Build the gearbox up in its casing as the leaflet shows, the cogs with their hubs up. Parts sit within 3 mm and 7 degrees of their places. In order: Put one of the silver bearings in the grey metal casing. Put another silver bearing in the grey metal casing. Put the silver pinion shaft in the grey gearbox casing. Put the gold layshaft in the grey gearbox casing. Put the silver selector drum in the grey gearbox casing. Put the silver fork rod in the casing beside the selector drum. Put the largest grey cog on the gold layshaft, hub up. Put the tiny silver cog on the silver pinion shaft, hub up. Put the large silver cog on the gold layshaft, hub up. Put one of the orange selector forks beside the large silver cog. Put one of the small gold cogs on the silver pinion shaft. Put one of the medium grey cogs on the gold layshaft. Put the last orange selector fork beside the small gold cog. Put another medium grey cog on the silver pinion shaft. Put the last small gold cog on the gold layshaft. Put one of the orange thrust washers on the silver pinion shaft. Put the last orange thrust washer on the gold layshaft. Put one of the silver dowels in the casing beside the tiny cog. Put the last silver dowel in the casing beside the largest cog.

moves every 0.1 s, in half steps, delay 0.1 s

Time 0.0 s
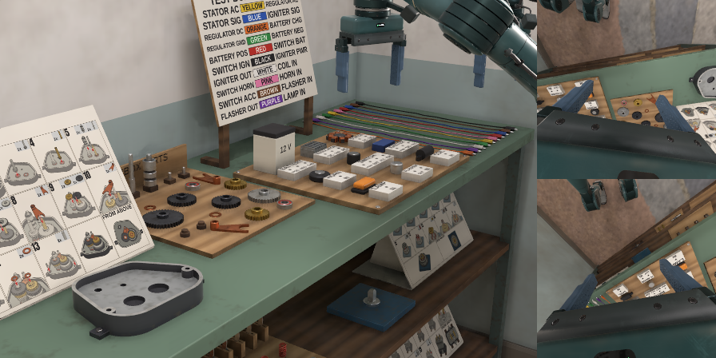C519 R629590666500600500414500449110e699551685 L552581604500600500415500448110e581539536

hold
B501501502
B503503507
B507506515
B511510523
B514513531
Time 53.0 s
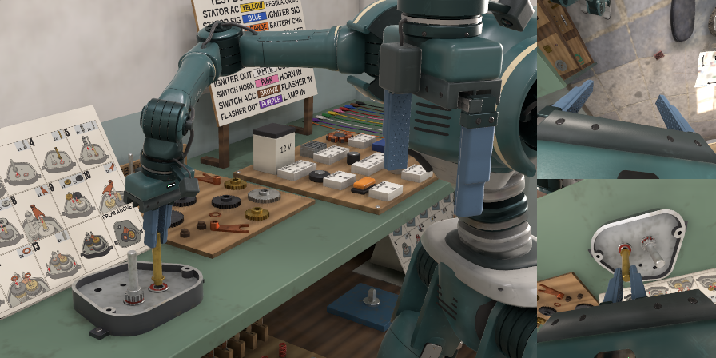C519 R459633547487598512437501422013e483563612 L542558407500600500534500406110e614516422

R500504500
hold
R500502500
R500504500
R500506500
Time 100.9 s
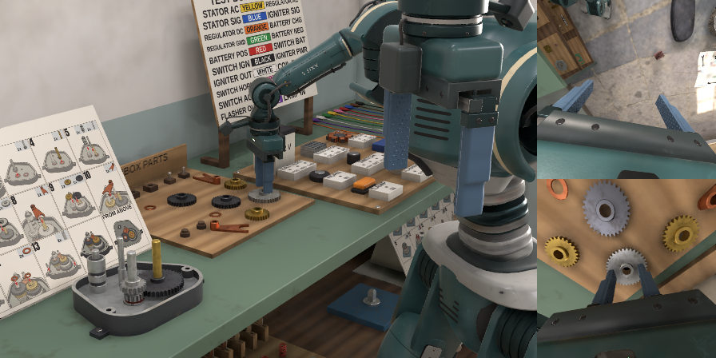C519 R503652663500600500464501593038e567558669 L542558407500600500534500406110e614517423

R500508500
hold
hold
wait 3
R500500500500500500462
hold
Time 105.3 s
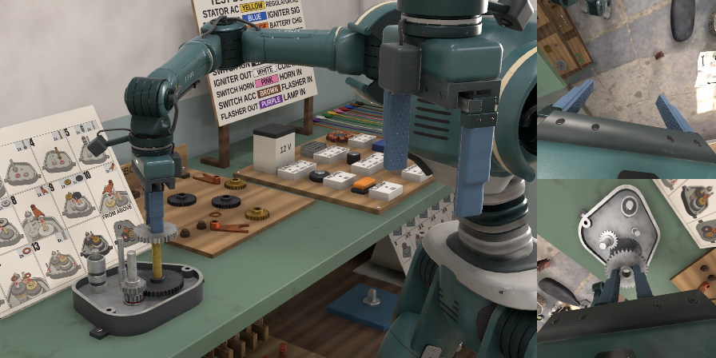C519 R459626547499600500464500593024e485561616 L542558407500600500534500406110e614517423

hold
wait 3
R500498500500502500500
R500500500500506500500
R500502500499508498500
R500504500499508498500
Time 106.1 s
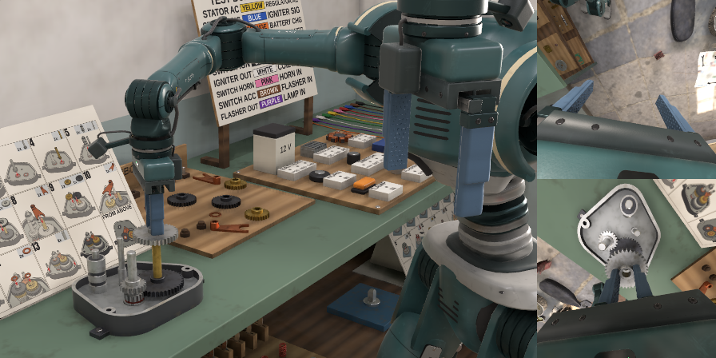C519 R459627547499600500466499594024e484562616 L542558407500600500534500406110e614517423

R500502500500506500500
R502502499
R502502499
R500502500
R500502500
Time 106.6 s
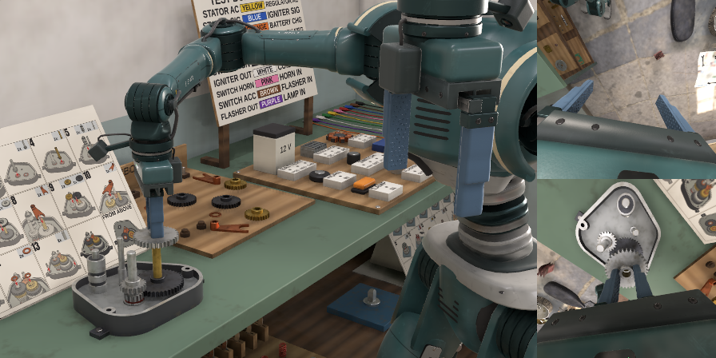C519 R459628547500600500470500595024e484562616 L542558407500600500534500406110e614517423

R500502500
hold
R500500500
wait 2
R500512500 Le503494497
R500528500
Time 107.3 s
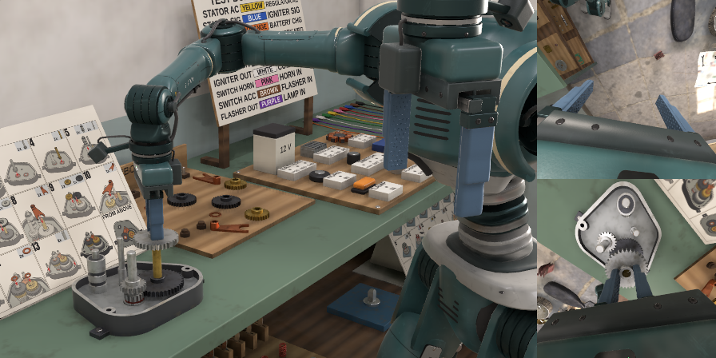C519 R459629547500600500470500595024e484563616 L542558407500600500534500406110e614517423

R503540501
R503546501
R500546500
R500544500
R503532501
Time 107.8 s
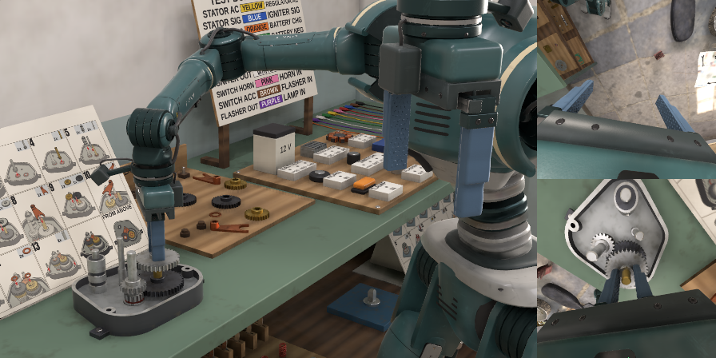C519 R459638547499600500470500595024e484567615 L542558406500600500534500406110e614516422

R503520501
R500508500
hold
R500500500
hold
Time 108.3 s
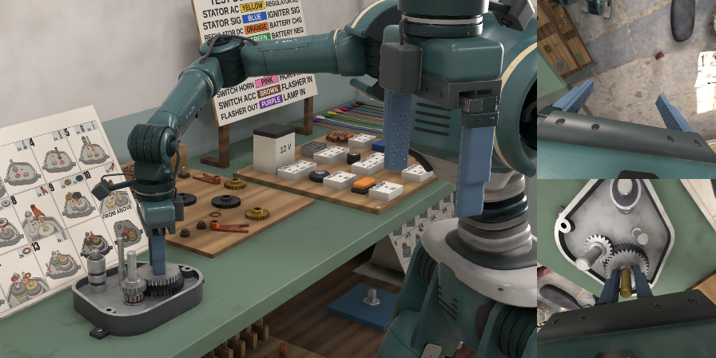C519 R459644547499600500470499595024e484569614 L542558407500600500534500406110e614516422

R500502500499500498510
R500502500499500498508
R500502500500500500500
hold
R502496499
R502482499
